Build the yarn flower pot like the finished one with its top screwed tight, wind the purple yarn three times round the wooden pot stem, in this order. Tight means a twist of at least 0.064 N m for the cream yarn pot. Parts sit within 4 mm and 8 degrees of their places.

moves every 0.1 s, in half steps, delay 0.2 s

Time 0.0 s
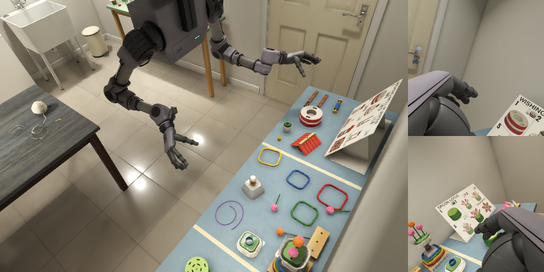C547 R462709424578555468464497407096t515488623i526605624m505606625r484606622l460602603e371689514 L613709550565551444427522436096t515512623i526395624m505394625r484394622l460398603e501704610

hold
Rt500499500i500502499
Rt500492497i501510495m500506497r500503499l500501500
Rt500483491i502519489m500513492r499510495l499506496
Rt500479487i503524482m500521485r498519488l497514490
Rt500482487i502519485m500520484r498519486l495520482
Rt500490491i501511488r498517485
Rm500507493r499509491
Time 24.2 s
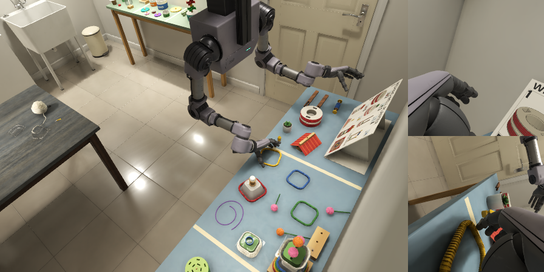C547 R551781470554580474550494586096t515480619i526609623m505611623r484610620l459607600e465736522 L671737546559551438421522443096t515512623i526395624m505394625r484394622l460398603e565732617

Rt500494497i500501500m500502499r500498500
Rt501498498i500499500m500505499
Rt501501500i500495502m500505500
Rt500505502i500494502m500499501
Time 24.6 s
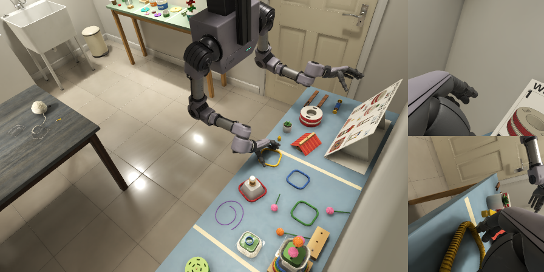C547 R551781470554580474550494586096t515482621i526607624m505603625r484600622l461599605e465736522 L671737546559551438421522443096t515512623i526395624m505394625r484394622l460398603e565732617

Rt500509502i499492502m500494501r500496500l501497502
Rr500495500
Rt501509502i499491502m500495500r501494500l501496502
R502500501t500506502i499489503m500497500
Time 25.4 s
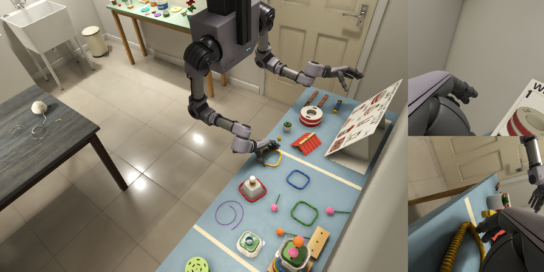C547 R552781470554580474550494586096t514485621i526604625m505599626r485596622l462595607e465736522 L671737546559551438421522443096t515512623i526395624m505394625r484394622l460398603e565732617

R500498500
R500494500
R500488500t502505501i499490502m500498500
R500480500
R500470500
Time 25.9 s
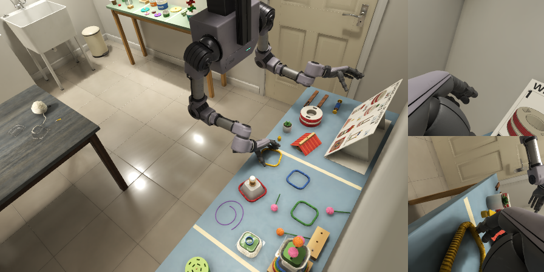C547 R552780470554580474550494586096t515485622i526605624m505600626r485596622l462595607e465736522 L671737546559551438421522443096t515512623i526395624m505394625r484394622l460398603e565732617

R500458500
R500452500
R500456500t499505501i499490503
R500466500
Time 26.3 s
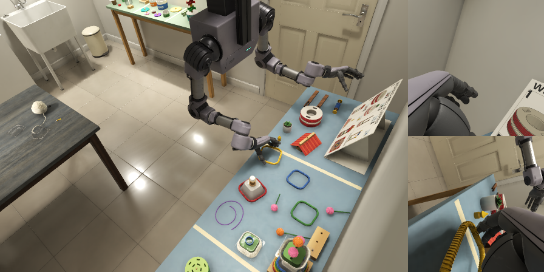C547 R551773470554580474550494586096t516485621i526605624m505600625r485596622l462595607e466736522 L671737546559551438421522443096t515512623i526395624m505394625r484394622l460398603e565732617

R500480500
hold
hold
R496494489498502499500
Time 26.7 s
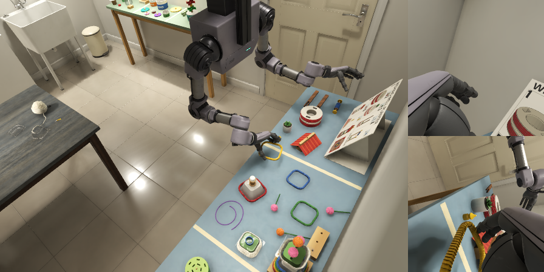C547 R551767470554580474550494586096t515485621i526605624m505600625r485596622l462595607e466736522 L671737546559551438421522443096t515512623i526395624m505394625r484394622l460398603e565732617

R491486476498506499500
R481474451498514499500t500504501i499488503
R476462432500518497500
R468452419498522496500
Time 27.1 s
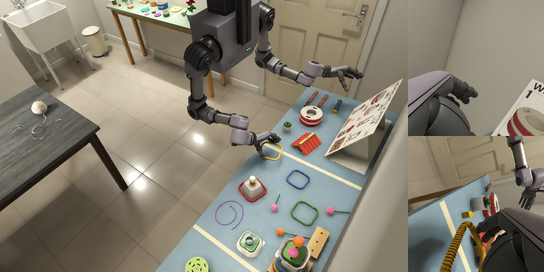C547 R550766467554580472553494585096t515485621i526605624m505600625r485596622l462595607e461736517 L671737546559551438421522443096t515512623i526395624m505394625r484394622l460398603e565732617

R464450414497524498500
R463452415497526498500
R460454416497526498500
R453462418498528499500
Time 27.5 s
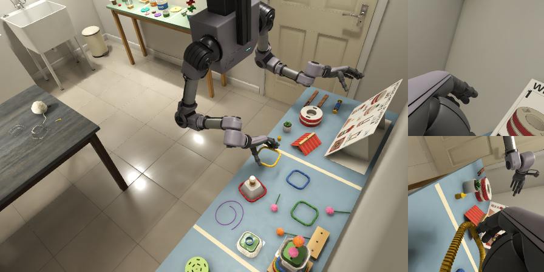C547 R543756450550578463566494575096t515485621i526604625m505599625r485596622l462595607e442729497 L671737546559551437421522443096t515512623i526395624m505394625r484394622l460398603e565732617

R448474419500532500500
R445492427502534501500
R445506437502532501500
R458510456502524501500
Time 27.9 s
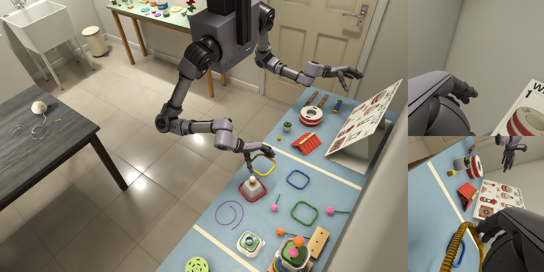C547 R533749433541578453580494560096t515485621i526604625m505599625r485596622l462595607e424713480 L671737546559551437421522443096t515512623i526395624m505394625r484394622l460398603e565732617

R472510474500516500500
R487506488
hold
R500500500499500502500
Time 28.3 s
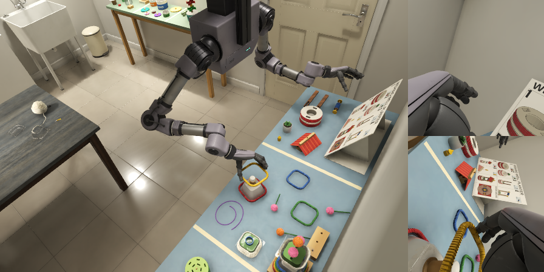C547 R525751425533579449588493547096t515485621i526604625m505599625r485596622l462595607e418704476 L671737546559551437421522443096t515512623i526395624m505394625r484394622l460398603e565732617

hold
hold
R500510500
R498522499
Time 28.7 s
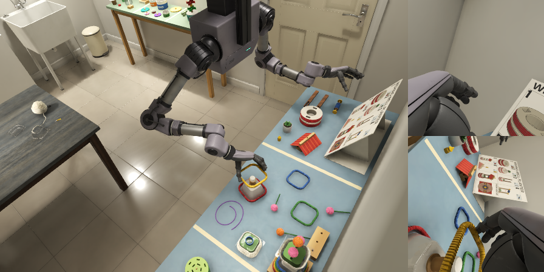C547 R524751425532579448588494547096t515485621i526604625m505599625r485596622l462595607e418705476 L671737546559551438421522443096t515512623i526395624m505394625r484394622l460398603e565732617

R500544500
R500564500502502501500
R500574503
R500576503
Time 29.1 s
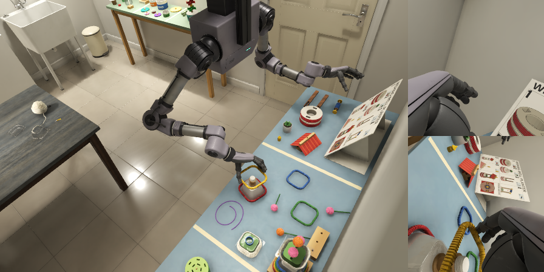C547 R524757425532579448588494546096t515485621i526604625m505599625r485596622l462595607e422712482 L671737546559551438421522443096t515512623i526395624m505394625r484394622l460398603e565732617

R499568502
R500554500
R500538500
R500530500
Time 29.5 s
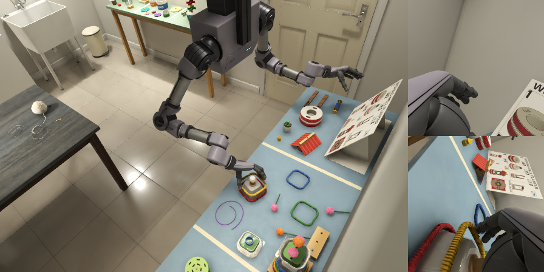C547 R524772425532580449589494546096t515485621i526604625m505599625r485596622l462595607e429720490 L671737546559551438421522443096t515512623i526395624m505394625r484394622l460398603e565732617

R498518499
R498512499
hold
R500502500
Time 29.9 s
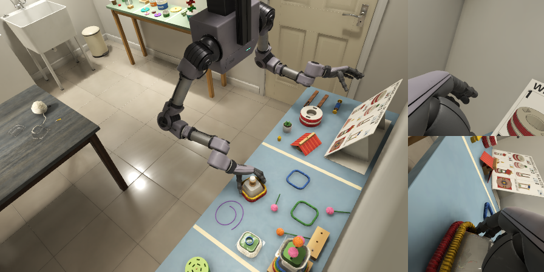C547 R524778425532580449589494546096t515485621i526604625m505599625r485596622l462595607e431722491 L671737546559551438421522443096t515512623i526395624m505394625r484394622l460398603e565732617

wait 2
Rt501503500i499494501m500499500
Rt501500500i500499500m500499500
Rt500499500i500501500m500501500r500501500l500501500
Rt500499500i500501500
Rt500499499i500501500m500502500r500502500l500501500
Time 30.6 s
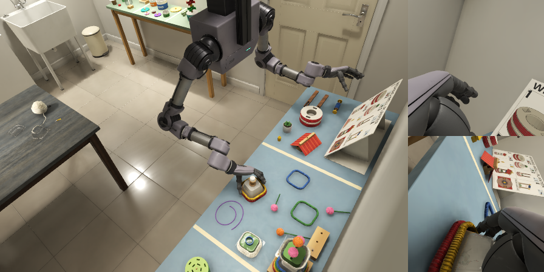C547 R524778425532580449589494546096t515484621i526605624m505599625r485596622l462595607e431722491 L671737546559551438421522443096t515512623i526395624m505394625r484394622l460398603e565732617

Rt500499499m500503500r500502500l500501499
Rt500496497i500504498m500507500r499506500l499504498
Rt500492497i501510494m500515496r499511499l499506497
Rt500491497i501512493m500516493r498516495l498507496
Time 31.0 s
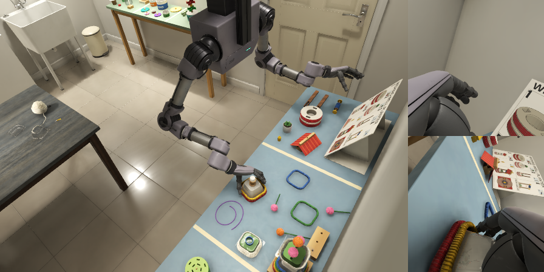C547 R524778425532580449589494546096t515481619i526608624m505603625r485599622l462595607e431722491 L671737546559551438421522443096t515512623i526395624m505394625r484394622l460398603e565732617

Rt500495498i501507495m500510494r499513495l499505497
Rt500499499i500501499r499509495l498508495
Rt501501500
Rt501502501l498511492
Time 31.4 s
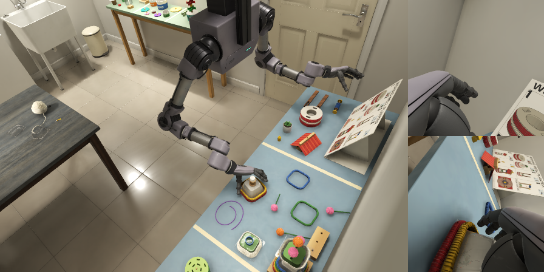C547 R524778425532580449589494546096t514473616i527617617m505617619r483615617l460602603e432722491 L671737546559551438421522443096t515512623i526395624m505394625r484394622l460398603e565732617

Rt500501500l499506495
Rt500502500
Rl499504497
R499496502t500501500
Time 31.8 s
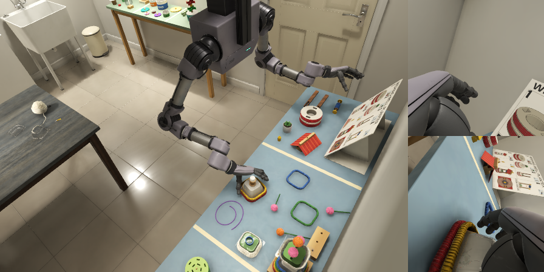C547 R524778425532580449589494546096t515476617i527616618m505617619r483617615l459609598e432722491 L671737546559551438421522443096t515512623i526395624m505394625r484394622l460398603e565732617

R498486503l499503498
R496470505
R493450510l500499501
R493432512
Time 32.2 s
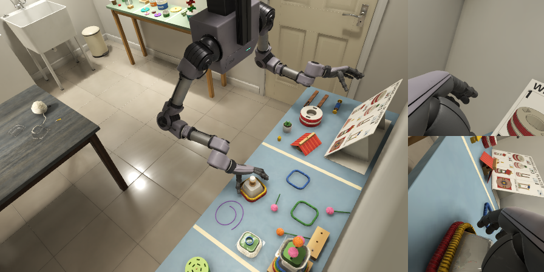C547 R524775425532580449589494546096t515477617i527616618m505617619r483617615l458612596e430721491 L671737546559551438421522443096t515512623i526395624m505394625r484394622l460398603e565732617

R496420509
R513432492498496499500
R538454469498494499500
R565480446498492499500
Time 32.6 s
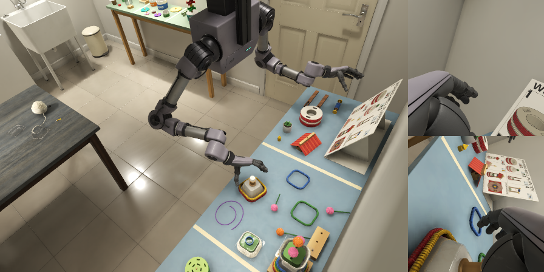C547 R524761427532580449588494547096t515477617i527616618m505617619r483617615l458612597e422713484 L671737546559551437421522443096t515512623i526395624m505394625r484394622l460398603e565732617

R582500433500488500500
R590510432500486500500
R593514432501484498500
R595516436501484498500
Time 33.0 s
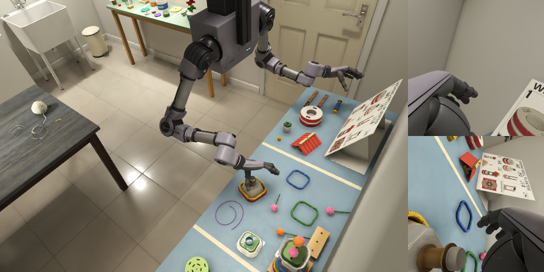C547 R539759414536579451584495553096t515477617i527616618m505617619r483617615l458611597e443724478 L671737546559551438421522443096t515512623i526395624m505394625r484394622l460398603e565732617

R598516438500484500500
R598516441502484501500
R594514447502486501500
R579510457502488501500
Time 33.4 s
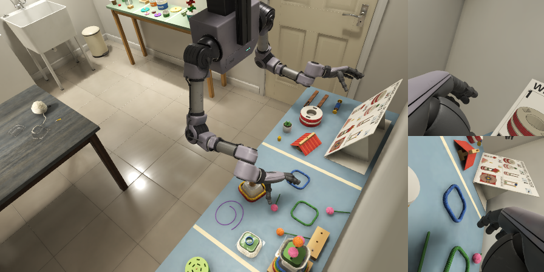C547 R559763401542579456577493563096t515477617i527616618m505617619r483617615l458611597e473728469 L671737546560551438421522443096t515512623i526395624m505394625r484394622l460398603e565732617

R557506470500490500500
R532504484
hold
hold
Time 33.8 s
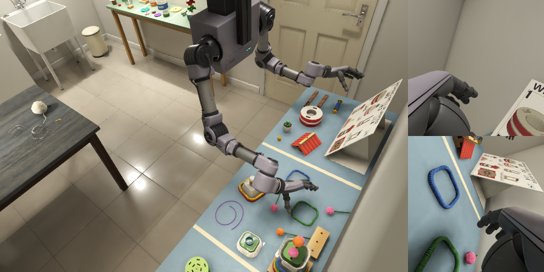C547 R572764394546580460572493569096t515477617i527616618m505617619r483617615l458611597e490723462 L671737546559551438421522443096t515512623i526395624m505394625r484394622l460398603e565732617

hold
hold
R502508497t500502501i500498501r500498501l500499501
R506520495t500506502i500496501m500498500
R512538491500500503500t500501500i500499500m500499500
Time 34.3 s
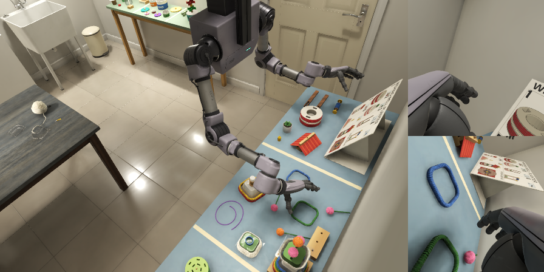C547 R572764394545580460573493568096t515477617i527616618m505617619r483617615l458611597e490723462 L671737546559551438421522443096t515512623i526395624m505394625r484394622l460398603e565732617

R514550488t500504502i500498501
R514552488t500507502i500497501m500498501
R510548490t500508503i500496502
R508540493t500496498i500502500m500500501
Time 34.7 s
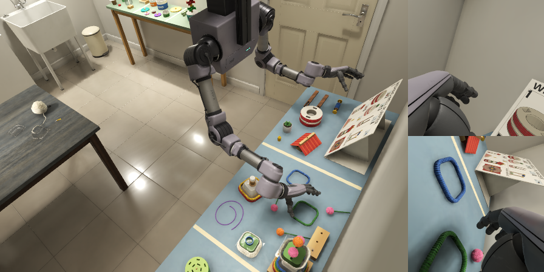C547 R574772392544580460573494568096t515481619i527614619m505616619r483615616l458610597e496720460 L671737546559551438421522443096t515512623i526395624m505394625r484394622l460398603e565732617

R505530496
R502520497
R500512497
hold
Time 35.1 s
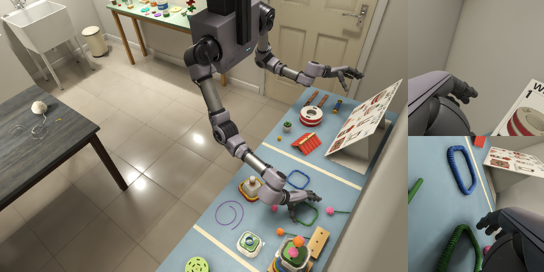C547 R576780391544580460573494568096t515480618i527614619m505616620r483615616l458610597e500718458 L671737546559551438421522443096t515512623i526395624m505394625r484394622l460398603e565732617

R500502500
hold
hold
Rt500502501i500496502m500498501r500499501l502491506
Rt500505503i499493504m500494503r500496503l502489507
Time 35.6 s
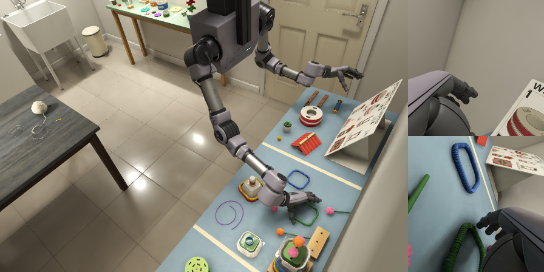C547 R576781391544580460573494568096t515479618i527615619m505616620r483615616l458610597e500717457 L671737546559551438421522443096t515512623i526395624m505394625r484394622l460398603e565732617

Rt500508505i499490505m500491505r501492505l503488507
Rt500510505i499489504m500490504r501490504l502491505
Rt500511504i499489503m500489503r501489503
Rt500511502i499491501m500489501r501489501
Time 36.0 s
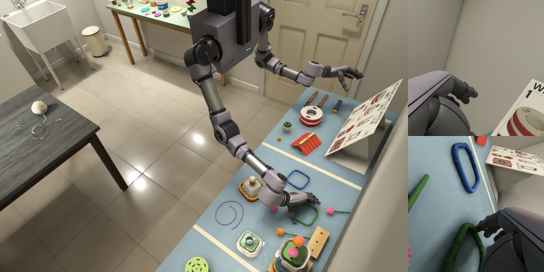C547 R576781391544580460573494568096t515486622i526605624m505607624r484608621l461597605e500717457 L671737546559551438421522443096t515512623i526395624m505394625r484394622l460398603e565732617

Rt500499500i500498501m500494500r501494500l500498501
Rm500495500r500496500
Rt501500500i500495501m500501500r500495500l500498501
Rt501507502i499493501m500499500
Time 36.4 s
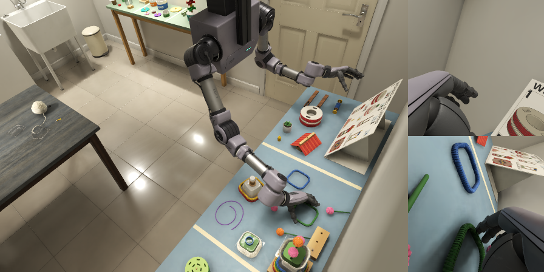C547 R576781391544580460573494568096t515486622i526603625m505598625r485598622l462594607e500717458 L671737546559551438421522443096t515512623i526395624m505394625r484394622l460398603e565732617

Rt500512503i499493501m500499500
Rt500512503
Rt500512503i499493501m500498500r500499500l500499500
Rt501514504i499489501m500495500r500495500l501496501
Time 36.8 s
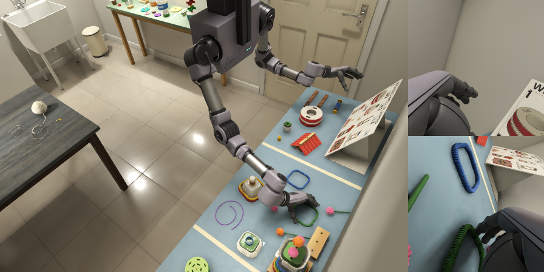C547 R576781391544580460573494568096t514488623i525601625m505597625r485593622l462592608e500717458 L671737546559551438421522443096t515512623i526395624m505394625r484394622l460398603e565732617

hold
hold
hold
R500500500
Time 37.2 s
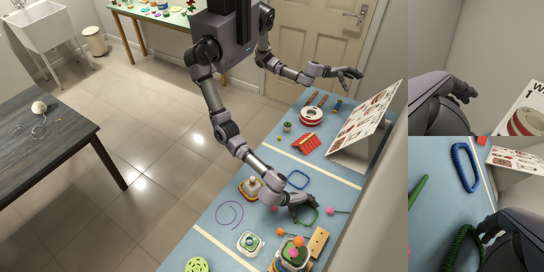C547 R576781391544580460573494568096t514488623i525600624m505597625r485589622l463589609e500717458 L671737546559551438421522443096t515512623i526395624m505394625r484394622l460398603e565732617

R500498500
R500494500
R500490500t503514503
R500480500
R500470500
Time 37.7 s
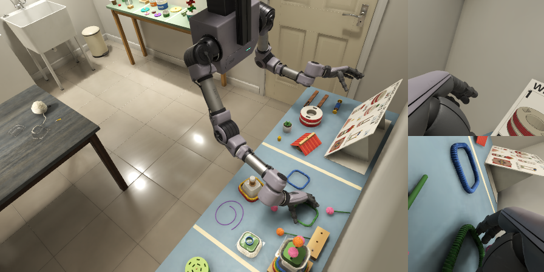C547 R576780391544580460573494568096t514488623i525600624m505596625r485589622l463589609e500718458 L671737546559551438421522443096t515512623i526395624m505394625r484394622l460398603e565732617

R500458500
R500452500t500514503
R500454500
R500464500
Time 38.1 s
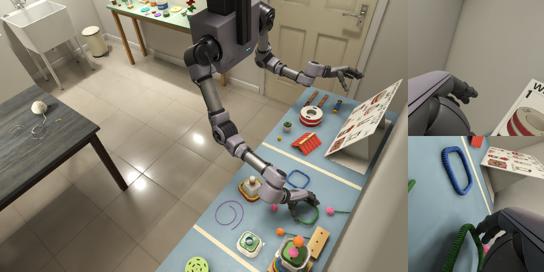C547 R576773391544580460573494568095t516488623i525600624m505596625r485589622l463589609e497719459 L671737546559551438421522443096t515512623i526395624m505394625r484394622l460398603e565732617

R501480498
hold
hold
hold
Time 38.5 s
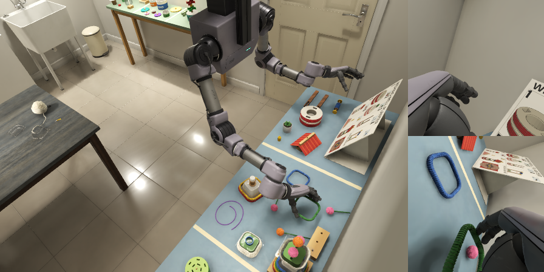C547 R576767391544580460573494568095t515488623i525600624m505596625r485589622l463589609e496720459 L671737546559551438421522443096t515512623i526395624m505394625r484394622l460398603e565732617

R488492506
R472484514500504497500
R444474528500508497500
R425466541498512499500
R413456550497514498500
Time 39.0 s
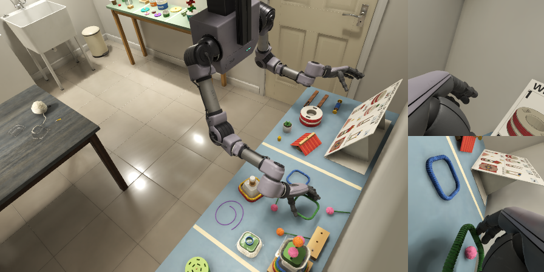C547 R572765392544580459574494567095t515488623i525600624m505596625r485589622l463589609e488724462 L671737546559551438421522443096t515512623i526395624m505394625r484394622l460398603e565732617

R411452556497514498500
R409452559498514499500
R410458561498514499500
R408464564498514499500
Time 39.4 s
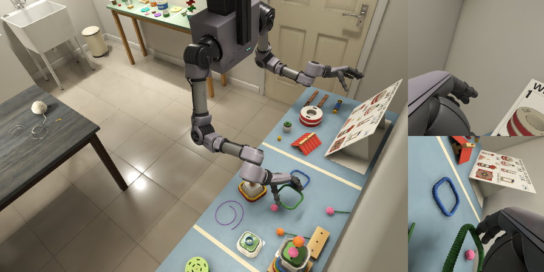C547 R554756403541578453580494560095t515488623i525600624m505596625r485589622l463589609e462727471 L671737546559551437421522443096t515512623i526395624m505394625r484394622l460398603e565732617

R410474565498512499500
R411488563499512502500
R420502558499510502500
R438510546500508500500
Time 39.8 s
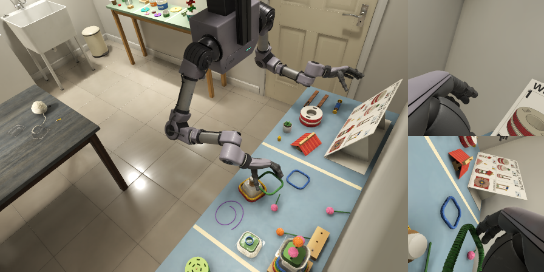C547 R536749416536578448585495552095t515488623i525600624m505596625r485589622l463589609e431716475 L671737546559551437421522443096t515512623i526395624m505394625r484394622l460398603e565732617

R461512529
R483508513500502500500
hold
R500500500t500514503
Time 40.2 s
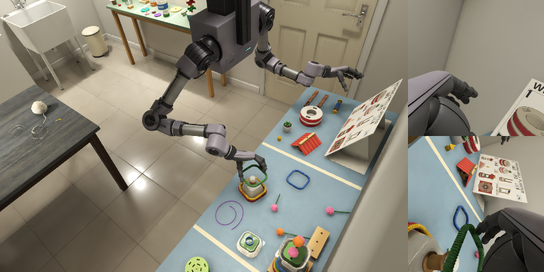C547 R524751425533578447588495547095t515488623i525600624m505596625r485589622l463589609e418705477 L671737546559551437421522443096t515512623i526395624m505394625r484394622l460398603e565732617

hold
R498502499
R500512500
R500528500
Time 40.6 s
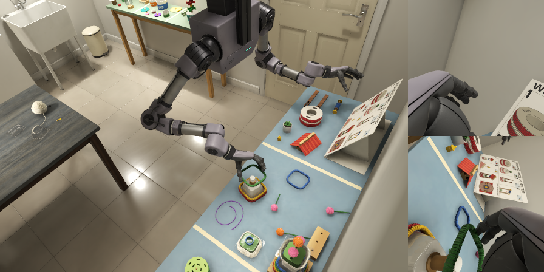C547 R524751425533578446588495547095t514488623i525600624m505596625r485589622l463589609e418705477 L671737546559551438421522443096t515512623i526395624m505394625r484394622l460398603e565732617

R501554498500502500500
R501574498
R502578501
R499570502
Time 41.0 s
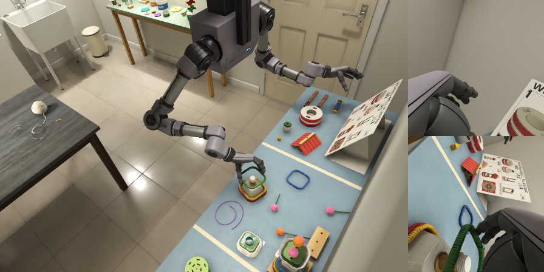C547 R524759424532578446588495546095t514488623i525600624m505596625r485589622l463589609e423714485 L671737546559551438421522443096t515512623i526395624m505394625r484394622l460398603e565732617

R497554500
R498540499
R500524500
R500516500
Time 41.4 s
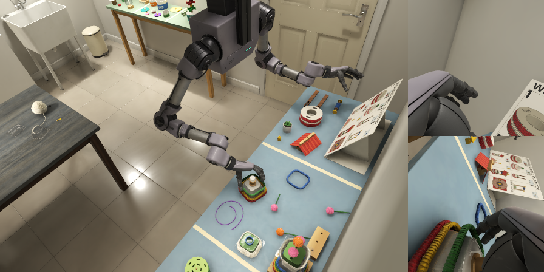C547 R524772425532578446588495546095t514488623i525600624m505596625r485589622l463589609e429720490 L671737546559551438421522443096t515512623i526395624m505394625r484394622l460398603e565732617

hold
R500502500
hold
hold
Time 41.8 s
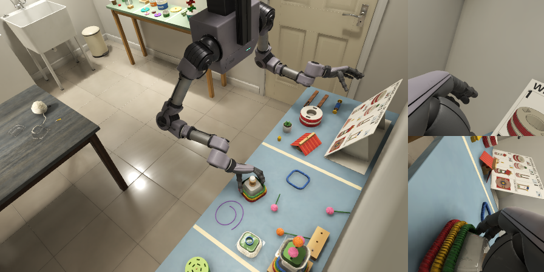C547 R524775424532578446588495546096t514488623i525600624m505596625r485589622l463589609e430721491 L671737546559551438421522443096t515512623i526395624m505394625r484394622l460398603e565732617

Rt501507502i500495501m500498500
Rt501500500i500500501m500500501
Rt500499500i500501500m500501500r500501500l500501500
hold
Rt500499500i500500499m500502500r500502500
Ri500501500r500502500l500502500
Rt500496499i500505500m500507500r499506500l499505498
Rt501496498i501507499m500513499r499511500l498508496
Rt501494497i501507497m500518496r498517498l498510495
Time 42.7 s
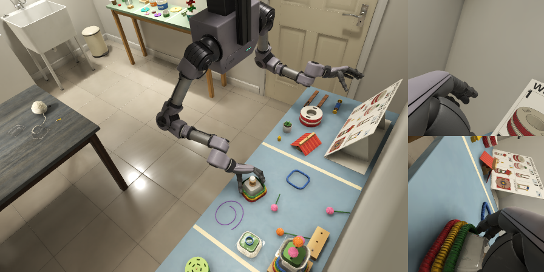C547 R524775424532578446588495546096t514485622i526605624m505599626r485592622l463591608e430721491 L671737546559551438421522443096t515512623i526395624m505394625r484394622l460398603e565732617

Rt501494496i501506496m500512495r498518496l497515492
Rt500498498i501505497m500504497
Rt500501500i501506497l498510494
hold
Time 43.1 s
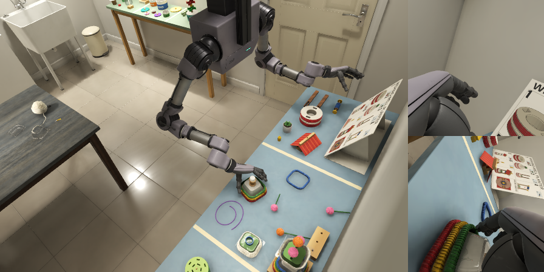C547 R524775424532578446588495546096t515479618i526609623m505615621r483612619l460603602e430721491 L671737546559551438421522443096t515512623i526395624m505394625r484394622l460398603e565732617

Rl499503497
R500496500
R499486502
R495470506l500502499
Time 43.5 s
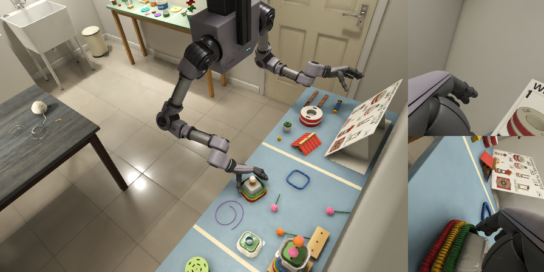C547 R524775424532578446588495546096t515481619i526611622m505614621r483613618l459607600e430721491 L671737546559551438421522443096t515512623i526395624m505394625r484394622l460398603e565732617

R493452510
R495434514
R497420518
R514418518500498497500
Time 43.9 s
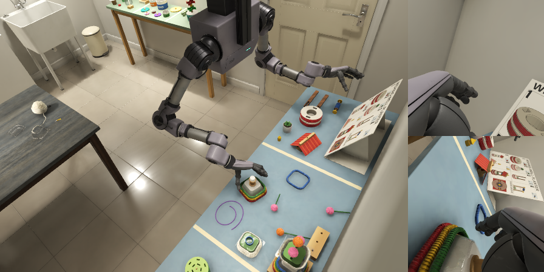C547 R523766426532578446589496546096t515481619i526611622m505614621r483613618l459608599e424716488 L671737546559551438421522443096t515512623i526395624m505394625r484394622l460398603e565732617

R542428514498494496500
R573450509498490496500
R596472509498488496500
R606494511500488497500
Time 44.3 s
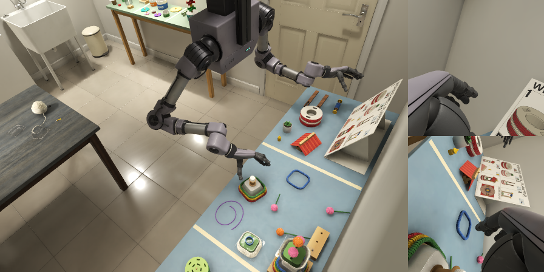C547 R531751429535577447587495550096t515481619i526611622m505614621r483613618l459609599e427717486 L671737546559551438421522443096t515512623i526395624m505394625r484394622l460398603e565732617

R605514513501488498500
R604528517504488501500
R602540520506488502500
R598546525505488504500
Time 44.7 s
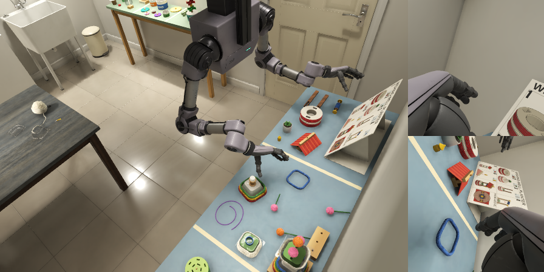C547 R552753432541577450582493557096t515481619i526611622m505614621r483613618l459609599e460735496 L671737546560551438421522443096t515512623i526395624m505394625r484394622l460398603e565732617

R593546526505490504500
R577538524505492504500
R551526515503494502500
R527514507500496503500
